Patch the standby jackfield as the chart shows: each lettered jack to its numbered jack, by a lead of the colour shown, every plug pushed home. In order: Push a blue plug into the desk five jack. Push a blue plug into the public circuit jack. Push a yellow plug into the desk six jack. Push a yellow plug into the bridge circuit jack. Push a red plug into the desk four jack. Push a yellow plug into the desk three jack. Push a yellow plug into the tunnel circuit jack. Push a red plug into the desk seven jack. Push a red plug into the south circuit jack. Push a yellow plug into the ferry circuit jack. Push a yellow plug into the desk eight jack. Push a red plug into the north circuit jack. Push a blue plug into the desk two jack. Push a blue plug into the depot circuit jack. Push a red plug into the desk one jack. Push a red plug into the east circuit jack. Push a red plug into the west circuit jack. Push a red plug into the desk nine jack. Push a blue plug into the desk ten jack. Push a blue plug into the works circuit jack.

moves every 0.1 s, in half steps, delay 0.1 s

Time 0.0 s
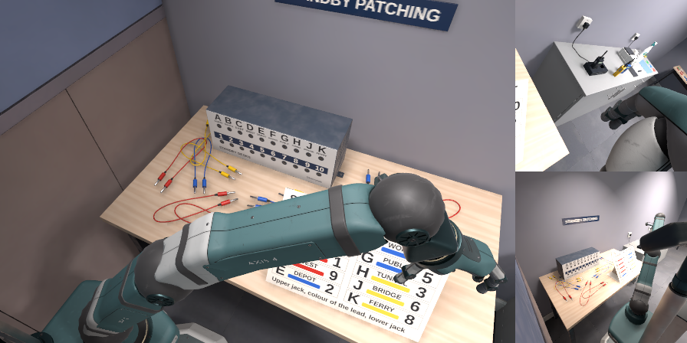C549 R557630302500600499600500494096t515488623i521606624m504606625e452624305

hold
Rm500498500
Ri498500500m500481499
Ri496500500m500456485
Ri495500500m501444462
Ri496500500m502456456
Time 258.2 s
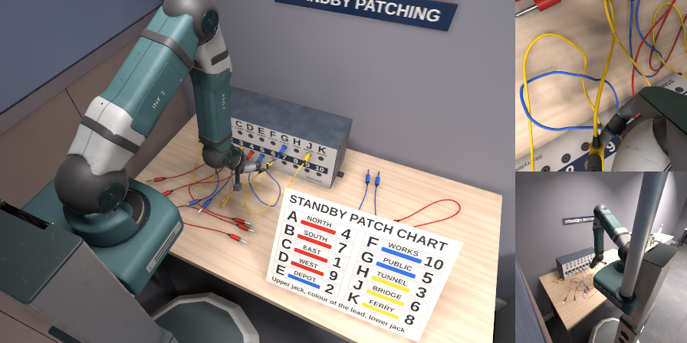C549 R493703425586542528450573546004t519531609i519555610m506546562e460569401

R584522518472474489500
R564522538483484494500
R541516544493492499500
R523510531
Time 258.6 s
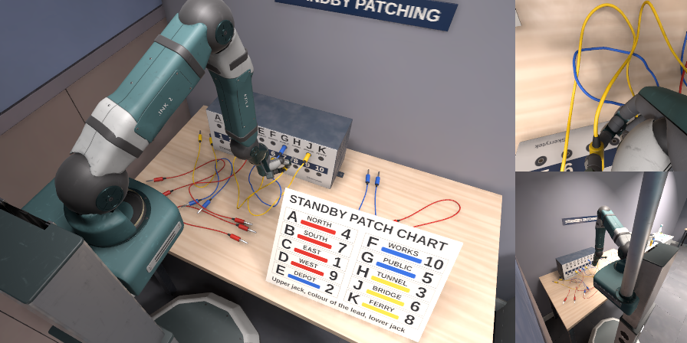C549 R508707430584542534450584522004t519531609i519555610m506546562e467572397

R509504514t501521484i506476482
Rt500517487i505480485m500500499
Rt499513490i504483489
Rt498511492i503485491
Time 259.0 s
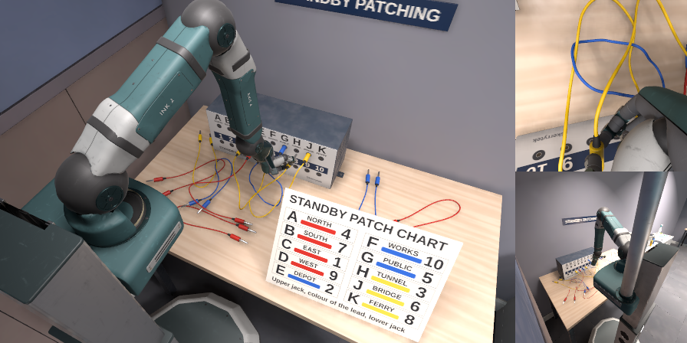C549 R510708433584542535450584522004t519531609i518555610m506546562e467574398

hold
R500500503499498499500t499511492m500500501
R501498507496494499500
R503498511494490497500
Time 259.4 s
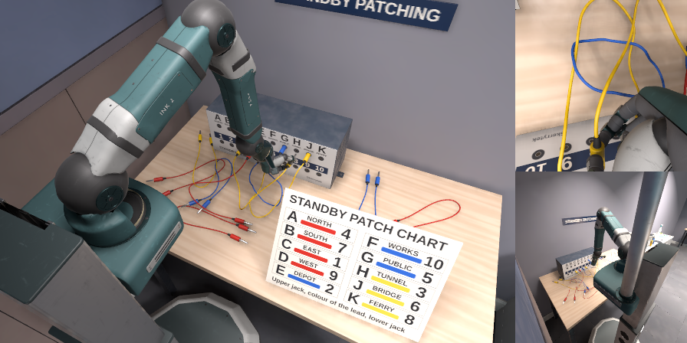C549 R510708433584542535450584521004t517531609i519556611m506546562e467574398

R503498511494490497500
R501500507496492499500
hold
R501500504
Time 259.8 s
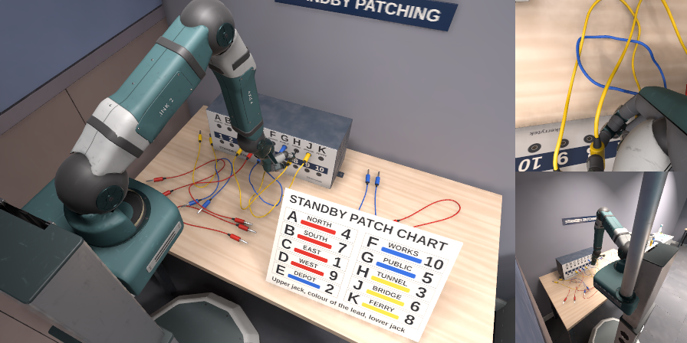C549 R511707435582542539450585514004t517531609i519556611m506546562e467574398

R503498508
R506498511
R507500513
R506502511t502514491i504482488
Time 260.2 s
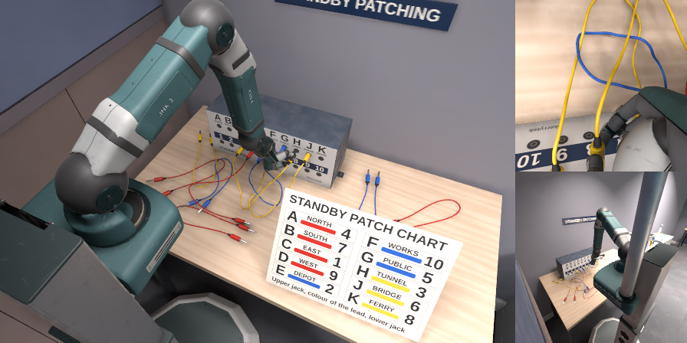C549 R512707437582542539450585515004t517531609i519556611m506546562e467574398

Rt501512492i503484489
Rt501514491i504482488
Rt501516489i504480486
Rt501519488i505478484
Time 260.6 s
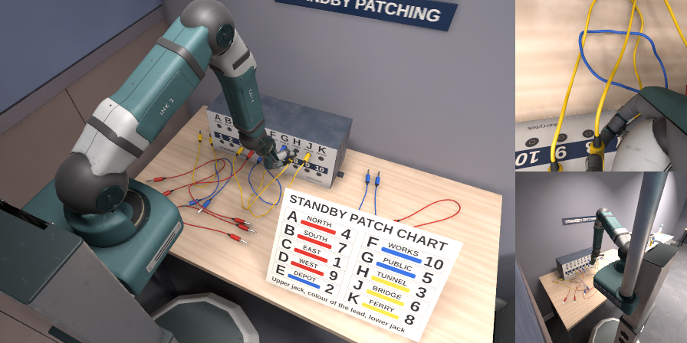C549 R512707438582542539450585514005t518531609i518555610m506546562e467575399

R504500504t502522485i506476481
R509500511501498499500t502524483i506474479
R511500514503496494500
R514498514504496493500
R516498515504496493500
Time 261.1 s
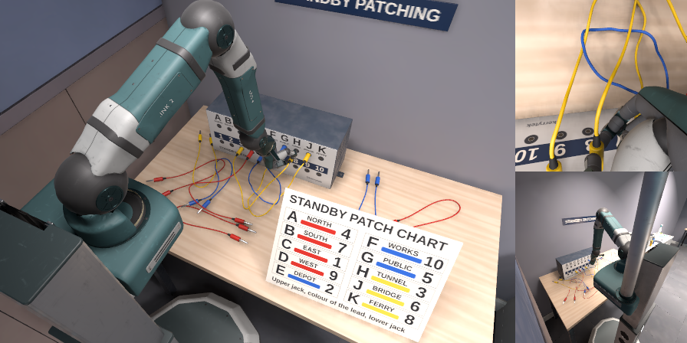C549 R512707439582540541451586514005t520531609i519555610m506546562e467575399

R514500514503496491500
R513498513504494490500
R516498513504496490500
R517498514504496490500
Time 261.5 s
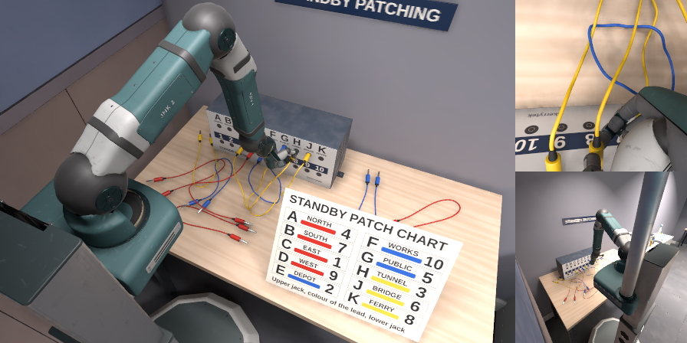C549 R513707441582535545455588514004t520531609i519555610m506546562e467577400

R519498518506496491500
R523498522506496491500
R526498528504496490500
R524498527504496493500
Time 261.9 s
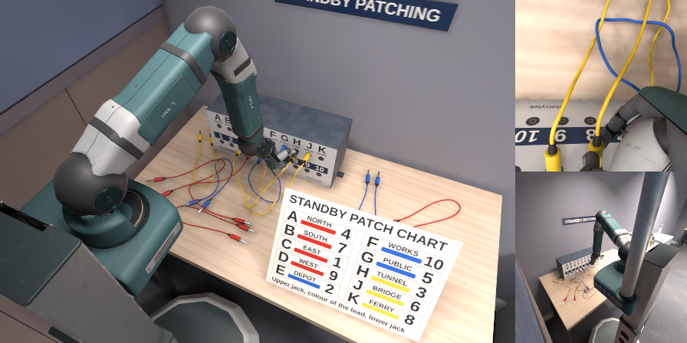C549 R514707442582529549459590514004t522531609i519555610m506546562e468579401

hold
hold
hold
hold
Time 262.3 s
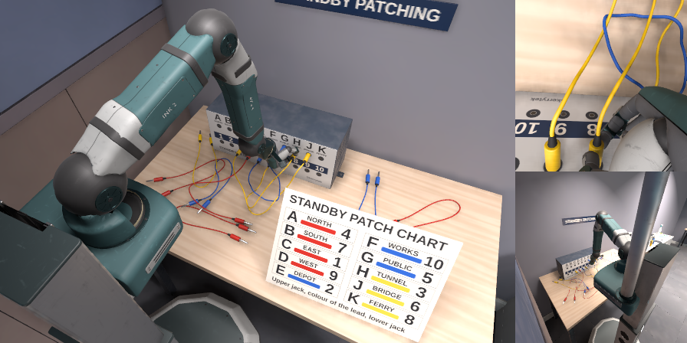C549 R515707444582527551462591514004t522531609i519555609m506546562e468580401

R516496510t499522485i505478483m500499501
R513496504t498513492i502491491m500500502
R510498499t496500497i499507497m500497507
R507498493503502500500t496495499i499512498m500499510
R503500491t495493500i498513499m500499510
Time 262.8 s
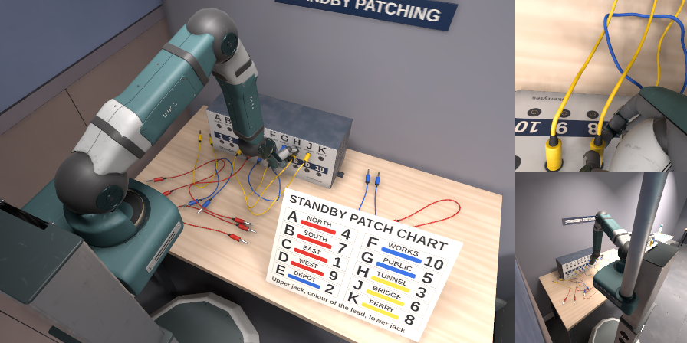C549 R515707444582526551462592514004t522532607i518557608m506545565e468580401

R499498496t496493501i499509501m500501508
R484492496500498500500t498498499i499503500m500501506
R467486490500496500500t500500499i500499501
R455480478500496500500
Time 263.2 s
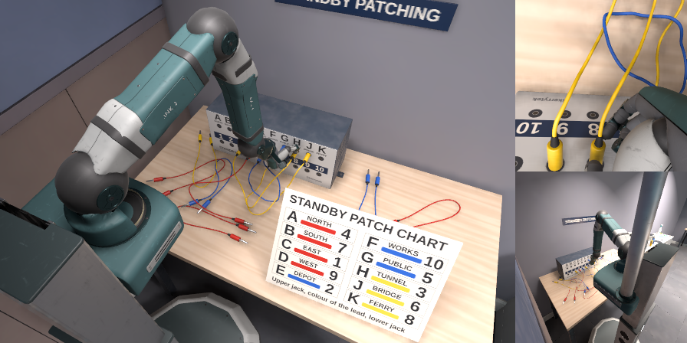C549 R514706443582526551462591514017t516525607i517569607m506544576e468579401

R446476466501498501500m499500500
R439472454503506508500m500499497
R444472451506516517500t500501500m500500498
R464484462507526524500m500500498
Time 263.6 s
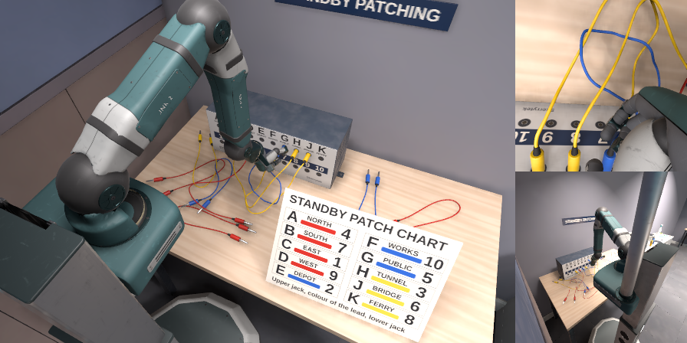C549 R504702436581527551460591515015t517526606i517568608m506544578e464572400

R481492476509532528500m500500498
R486494483509536528500m500499498
R484494485507536530500
R484496485507538530500m500500499
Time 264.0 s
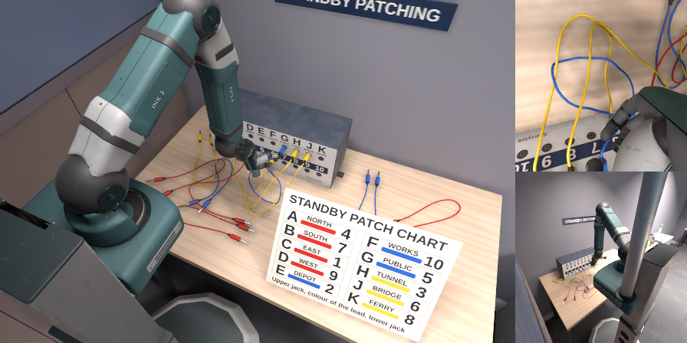C549 R498699429585540535449580531015t517526606i517567608m506544575e461566397

R486494486507538527500
R486494486506538525500
R486494486506538525500
R489496489504532521500
